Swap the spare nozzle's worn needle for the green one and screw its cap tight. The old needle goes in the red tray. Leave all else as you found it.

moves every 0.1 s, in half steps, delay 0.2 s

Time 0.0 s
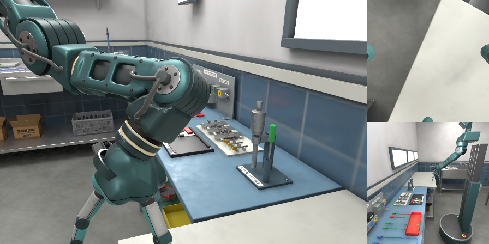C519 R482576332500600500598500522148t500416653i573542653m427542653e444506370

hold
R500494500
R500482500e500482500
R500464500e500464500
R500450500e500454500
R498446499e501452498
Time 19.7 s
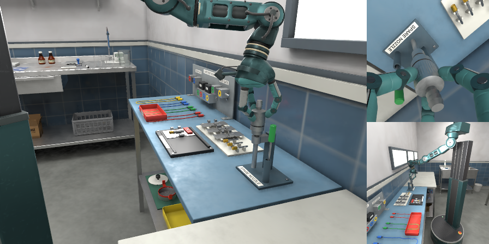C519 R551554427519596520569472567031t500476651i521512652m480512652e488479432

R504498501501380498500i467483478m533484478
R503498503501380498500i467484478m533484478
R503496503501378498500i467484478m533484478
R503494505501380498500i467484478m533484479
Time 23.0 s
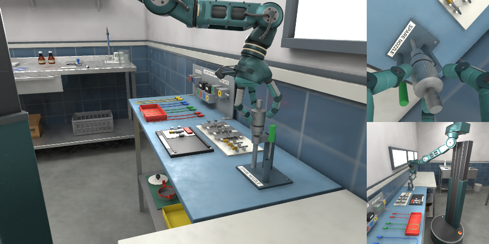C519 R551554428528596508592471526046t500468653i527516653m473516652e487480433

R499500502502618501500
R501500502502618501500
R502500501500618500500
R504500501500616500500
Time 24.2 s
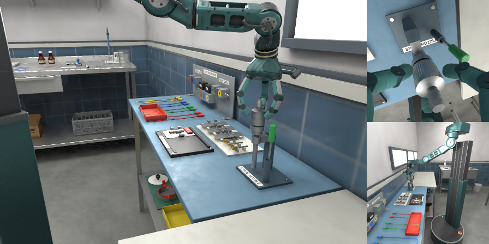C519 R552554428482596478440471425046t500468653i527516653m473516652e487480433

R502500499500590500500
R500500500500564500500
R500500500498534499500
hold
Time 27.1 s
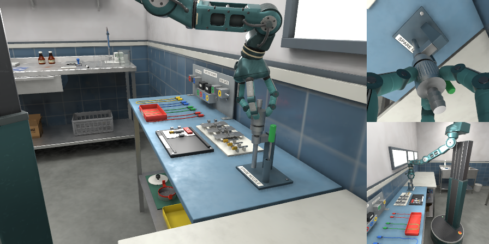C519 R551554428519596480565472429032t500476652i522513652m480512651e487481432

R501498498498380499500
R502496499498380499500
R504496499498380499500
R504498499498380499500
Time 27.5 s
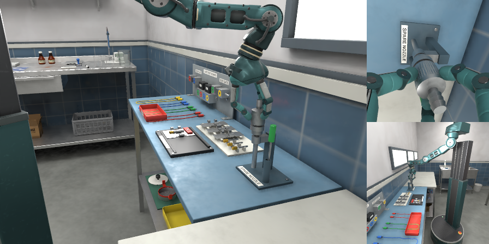C519 R551554427528596504595472512032t500476652i522513652m479512651e487480432

R504498501499380498500
R504498501499380498500
R505498503499378498500
R505496503501378498500
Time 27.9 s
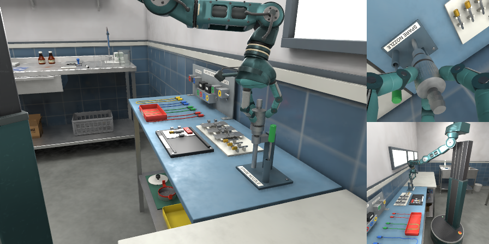C519 R551554427518596522562471573032t500476652i522513652m479512651e487480432

R505496505501380498500
R502494507501380498500
R502492507501380498500m529485482
R502492509501380498500i470482481m529485482
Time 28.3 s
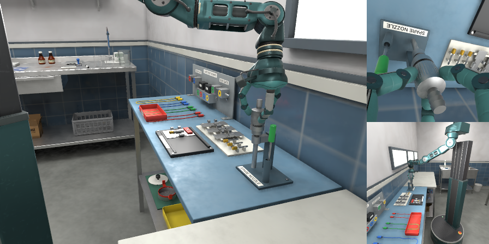C519 R552554427491596528475471592032t500476652i522513652m479512651e487480433

R500490508501380498500m529485482
R498490508501394496500m529485482
R498490506501418496500i469482480m528485482
R499490504502448499500m528485482
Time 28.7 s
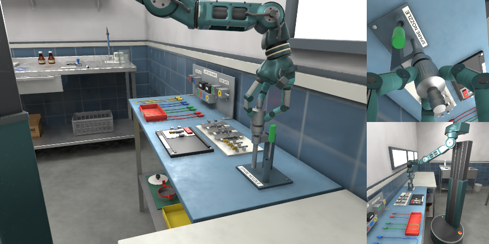C519 R552554427474596512415471544032t500476652i522513652m480512651e486482433

Rm528486482
Rm528486482
R498490501501500498500m528486482
Rm528486482
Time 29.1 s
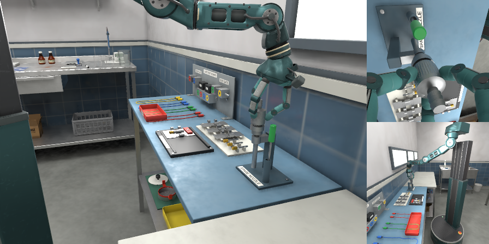C519 R552554427472596507407471523032t500476652i522513652m480512651e487481433

Ri470482480m528486482
Ri470482480m528486482
R498492501t500512495i483490492m515492493
R498496501500504500500t500499500i499500500m501500500
R498498501500508500500i501500500m499500500
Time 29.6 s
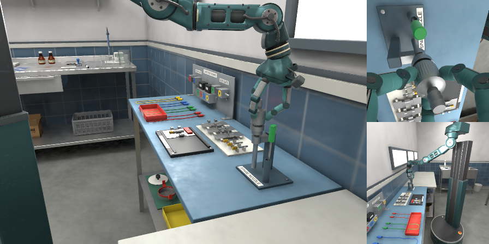C519 R552554427472596507407472523032t500476652i522513652m480512651e486482433

R498500499500512500500t500499500i501501500m499501500
R498500499500524500500t500500499i501501499m499501499
R501500498500540500500t500499499i502501499m498501499
R499502498500560500500t500497499i503502500m496502500
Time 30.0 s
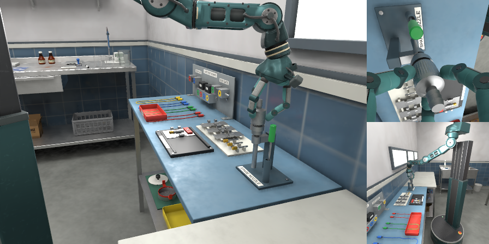C519 R552554427473596508409472529038t500472653i524514653m478513652e487481433

R499500498501580498500t500496500m496503501
R497500497501594498500
R497500497500598500500t500499501m498501501
R496502499500600500500
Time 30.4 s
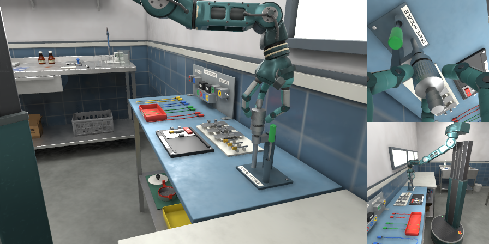C519 R552554427480596520432472568045t500469652i527515652m474515652e487481433

R498502499500600500500
R498502501500588500500
R498498499500566500500
R498498501499540502500
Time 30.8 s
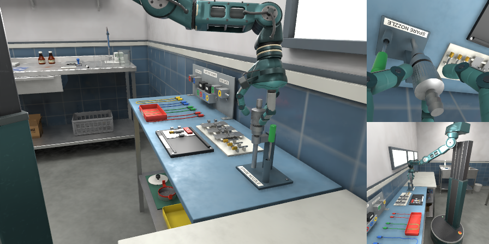C519 R552554427500596528499472596046t500468653i527516652m473516653e487481433

R500500500499518502500
hold
hold
hold
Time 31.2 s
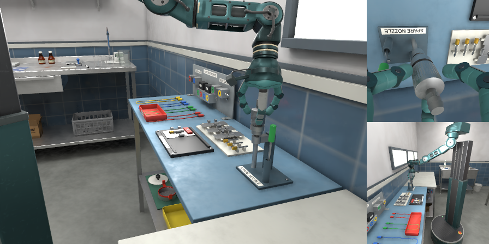C519 R551554427505596528517472594046t500468653i527516652m473516653e487480433

R498498501t500506500i496498500m505497500
hold
Rt500506500i496498500m505497500
Rt500500499i496498500m504497499
Rt500500499i496498500m501500499
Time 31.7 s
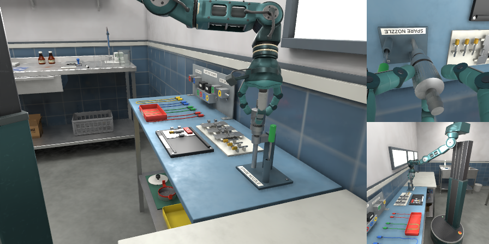C519 R551554427505596528517472594039t500472653i524514652m476514653e487480433

Rt500508497i494496497m508495496
R500500500t500520492i481489490m521488489
Rt500526488i474485484m528483483
R500498500501490498500t500524489
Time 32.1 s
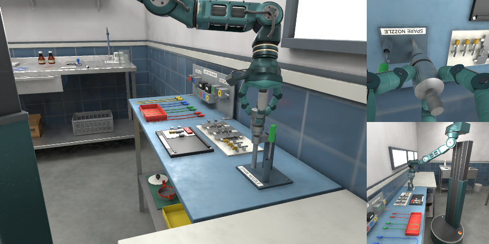C519 R551554427504596528517472594034t500474652i521512652m479512652e487480433

R502498501501472498500m527484484
R502496501500444500500t500524489i474485484m528484483
R503496503502416501500t500523490i476486485m526484484
R505494503502400501500i475485485m527484484
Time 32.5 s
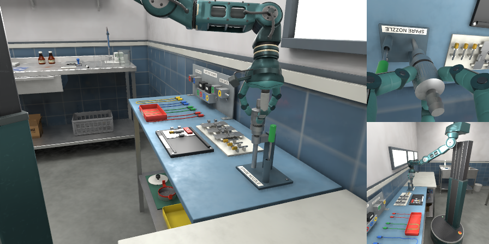C519 R551554427501596528504472596032t500475652i520512651m479512652e487481433

R505494503502394499500t500526488i472484482m530482481
R503492505501392498500t500528486i470482479m532481478
R503490505501392498500t500529485i469481478m533480477
R503490505500406500500i469482479m532481478
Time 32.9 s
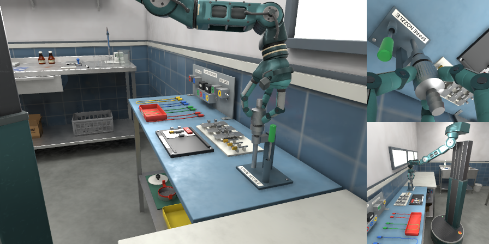C519 R552554427482596522441471575032t500475652i520512652m479512652e487480433

R503490505502430499500t500528486i470482479m531481479
R499496504502456499500
R499498502502480501500t500526487i471483480m530482480
Rt500521491i477486486m524485486
